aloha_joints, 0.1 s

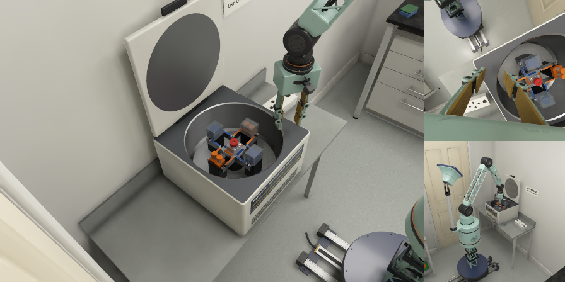R joints 80 32 121 0 28 44, 135 -625 310, 0 0 -100, 82 -57 0, 58. Torso joints 237. Base. Camera 875 -255 1167, -44 -46 -77, -67 74 -6
[1.404, 0.551, 2.112, 0.000, 0.482, 0.771, 0.33, 0.237, 0.000, 0.000, 0.000]

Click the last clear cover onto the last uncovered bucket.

[1.433, 0.550, 2.116, 0.001, 0.479, 0.741, 0.36, 0.237, 0.000, 0.000, 0.000]
